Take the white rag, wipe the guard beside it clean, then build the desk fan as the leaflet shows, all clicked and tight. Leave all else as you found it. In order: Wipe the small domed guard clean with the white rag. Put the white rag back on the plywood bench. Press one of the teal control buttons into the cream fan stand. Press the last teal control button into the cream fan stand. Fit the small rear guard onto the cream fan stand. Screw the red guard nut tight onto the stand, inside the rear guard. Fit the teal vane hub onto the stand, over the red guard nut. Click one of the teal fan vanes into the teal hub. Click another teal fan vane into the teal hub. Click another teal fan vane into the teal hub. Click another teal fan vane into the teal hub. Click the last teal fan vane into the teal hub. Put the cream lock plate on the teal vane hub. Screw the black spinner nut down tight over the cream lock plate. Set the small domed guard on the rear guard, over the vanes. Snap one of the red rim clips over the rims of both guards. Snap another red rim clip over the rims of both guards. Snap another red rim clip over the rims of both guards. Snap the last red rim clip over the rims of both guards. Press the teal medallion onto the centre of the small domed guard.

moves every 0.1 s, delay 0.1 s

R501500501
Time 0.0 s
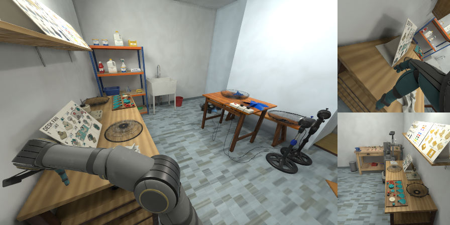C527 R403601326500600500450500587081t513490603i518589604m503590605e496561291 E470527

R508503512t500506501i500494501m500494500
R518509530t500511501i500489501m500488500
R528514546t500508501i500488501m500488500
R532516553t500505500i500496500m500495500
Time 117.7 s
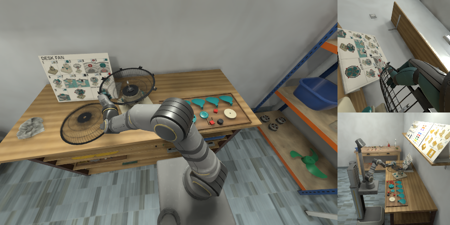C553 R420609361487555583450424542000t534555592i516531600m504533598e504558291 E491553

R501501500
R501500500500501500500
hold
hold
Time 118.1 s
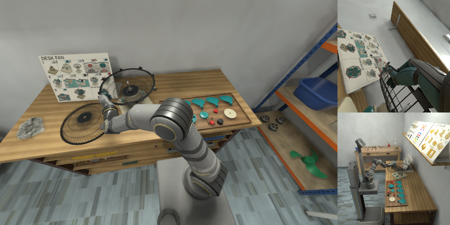C553 R420610361487555583450424542000t534556592i516531600m504533598e503559291 E491553

hold
R501499500500500500500t485505499i500493496m500504503
R500498499t483483511i501516506m499523508
Rt482453515i501537508m499542508
R500497499t484447512i501545505m499542504
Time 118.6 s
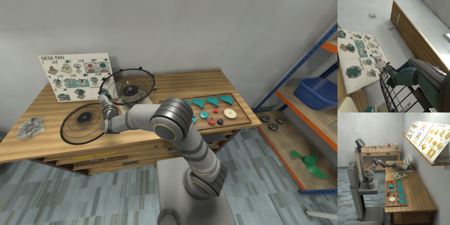C553 R420610361486555582451424542000t532550596i516540604m504544604e503558291 E491553

R502499501t484443503i501539499m500528500
Rt484449493i501524496m500516498
R500499500t491482497i500510498
R499498499t496500499i500502499m500504499
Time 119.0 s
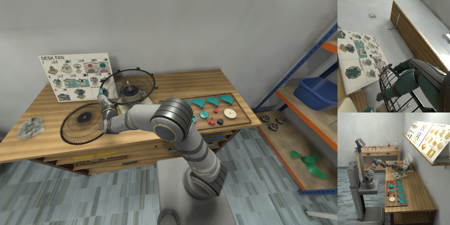C553 R420609361487555583450424542081t514488603i518584605m503581606e503558291 E491553

R499498499t500509503
R499498499t501507502
R499497498
R499497498
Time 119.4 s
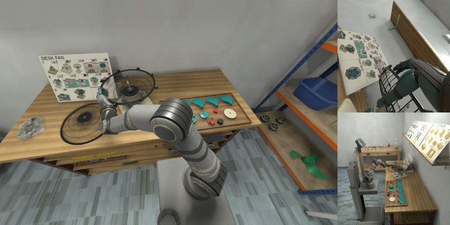C553 R419609360487555583450424542078t512494604i518584605m503584605e503558291 E491553

R499497498i500500501
R499497499
R500497498
R501497497i500499500
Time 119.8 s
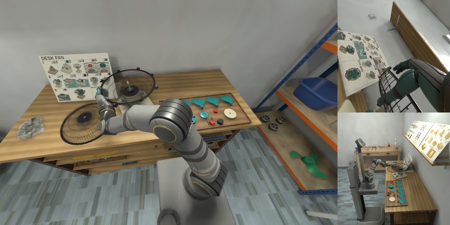C553 R418608360487555583450424542077t512495605i518585605m503584605e503558291 E491553

R501496494
R501495492
R500493489
R501491485
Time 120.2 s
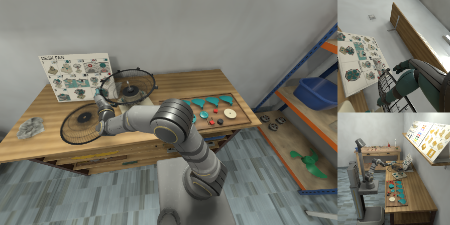C553 R418607358487555583450424542076t512495605i518584605m503584605e504558290 E491553

R500487479
R500484473
R500481467
R500480466
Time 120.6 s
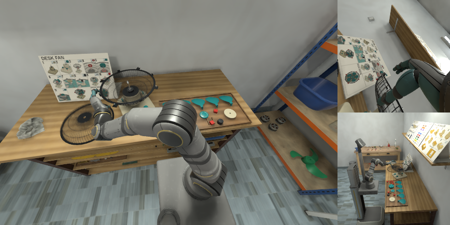C553 R418602349486555583450424542076t512495605i518584605m503584605e506555285 E491553

R500483476
R500488489
R501493498
R501496501
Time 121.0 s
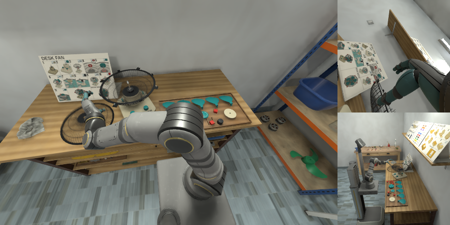C553 R417597341487555583450424542076t512495605i518584605m503584605e508553282 E491553

hold
hold
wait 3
R501499501
R498496501499497502500
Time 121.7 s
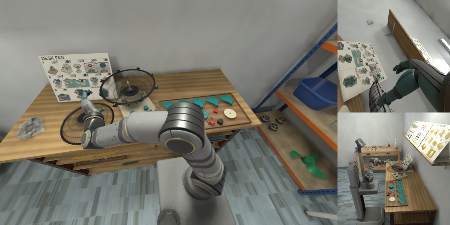C553 R417596341487555583450424542076t512495605i518584605m503584605e508553282 E491553

R493491501498493505500
R488485500497488508500
R483480498495483511500
R480476496493479512500
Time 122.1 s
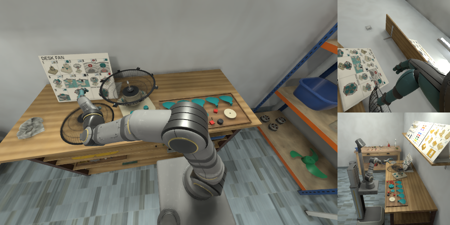C553 R413592340472556578452421539076t512495605i518584605m503584605e511552282 E491553

R481474493490476512500
R486475490487474509500e519492491
R493479488483473505500e522491489
R504485488480475499500e524491488
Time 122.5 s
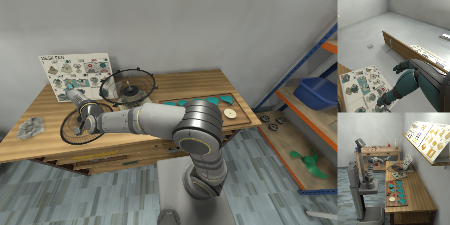C553 R406583336444561556450421535076t512495605i518584605m503584605e517549280 E491553

R517493492477481493500e526492488
R533501497475488486500
R547507503473497481500
R562510511473506478500
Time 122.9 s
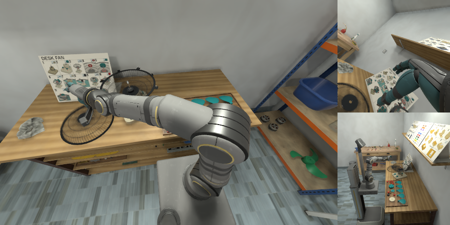C553 R415583333446580524433441546076t513495605i518584605m503584605e527546275 E491553

R575511518474517476500
R585509523476526476500
R590505524480533477500e521499485
R591500523483536480500e519500486
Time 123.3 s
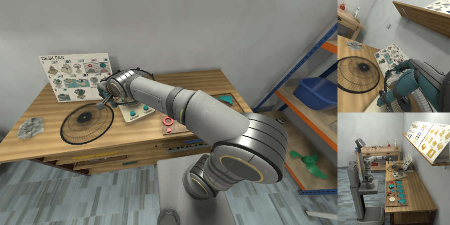C553 R444587339475597507439478576076t513495605i518584605m503584605e535546268 E491553

R588496520488537483500e516501488
R580493516491536486500e513502488
R568492511494532488500e510502491
R553492507497526491500
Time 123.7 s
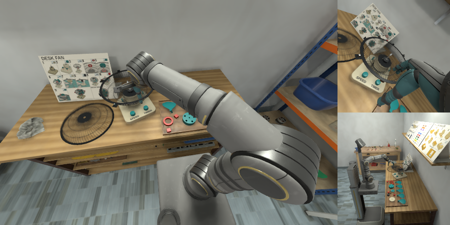C553 R474586345495600501476498597076t513495605i518584605m503584605e541546264 E491553

R536494504498518494500
R519496502499510497500
hold
hold
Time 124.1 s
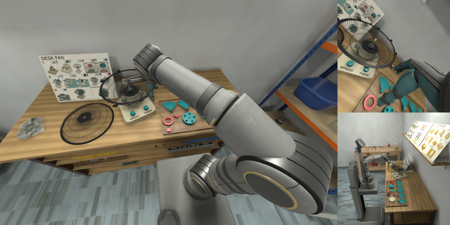C553 R484584346500600500493500600076t513495605i518584605m503584605e542546262 E491553

hold
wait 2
R500501501
hold
hold
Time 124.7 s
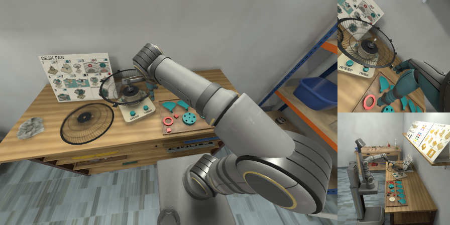C553 R484584346500600500493500600076t513495605i518584605m503584605e542546263 E491553

R500500501
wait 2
R507514502500505500500
R513530504500511500500
R517545505500514500500
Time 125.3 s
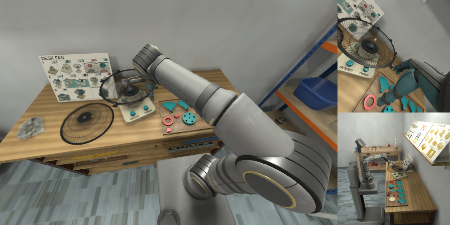C553 R485587346500600500496500600076t513495605i518584605m503584605e542546262 E491553

R517551505500514500500
R517555504500513500500
R516556503500513500500
R517557503500513500500
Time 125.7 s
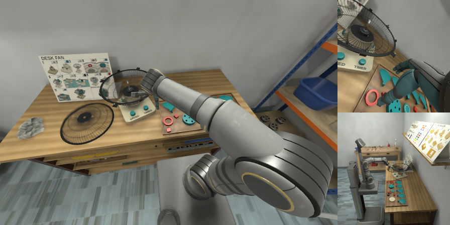C553 R491606347500600500514500599076t513495605i518584605m503584605e540546262 E491553

R517556503500513500500
R517556502500513500500
R516554502501512500500
R513542502501509500500
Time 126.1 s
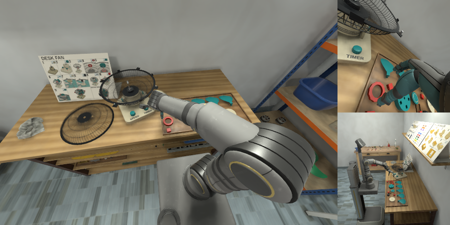C553 R497626348500600500530500595076t513495605i518584605m503584605e535546268 E491553

R508528501500506500500
R505513501
R502506501
hold
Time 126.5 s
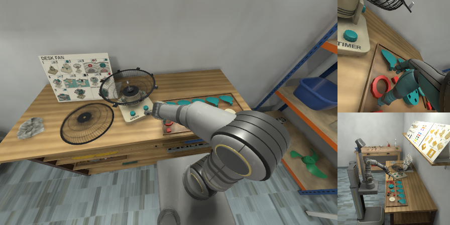C553 R499636348500600500536500593076t513495605i518584605m503584605e533546272 E491553

hold
hold
R501510500
R501520499500501500500
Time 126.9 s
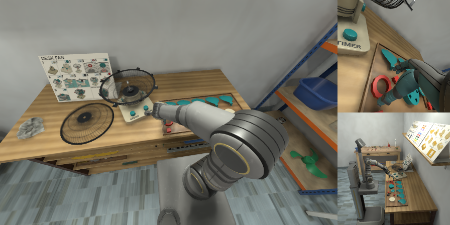C553 R499637348500600500537500593076t513495605i518584605m503584605e533546272 E491553

R501524500
R501521500
R501515501
R501511500
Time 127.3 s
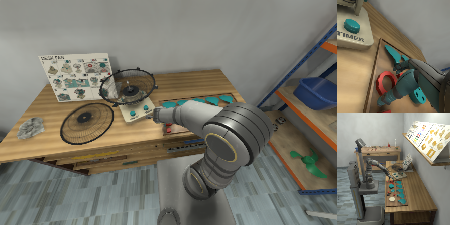C553 R500645348500600500537500593076t513495605i518584605m503584605e530546277 E491553

R500506500
R500503500
hold
Rt500502500i500497500m500497500
